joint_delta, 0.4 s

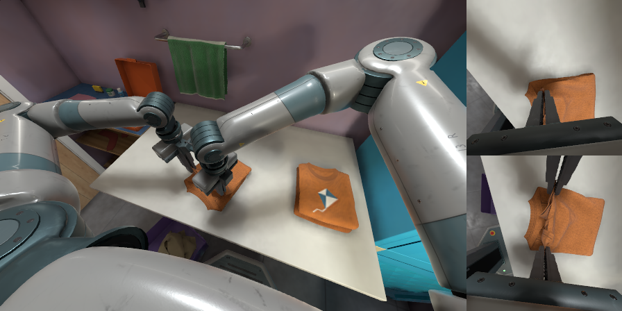R joints 102 -9 -103 118 -91 75 56, 353 142 81, 10 0 -100, 93 -34 9, 3. L joints 73 67 -74 141 85 -88 -38, 406 285 81, 5 -11 -99, 93 -35 9, 6. Torso joints 627. Base. Head 18 50. Camera 128 27 568, 61 20 -77, 31 -95 0

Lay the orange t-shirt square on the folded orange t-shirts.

R494498495500493497504497 L493503496502493503499501 B500500500
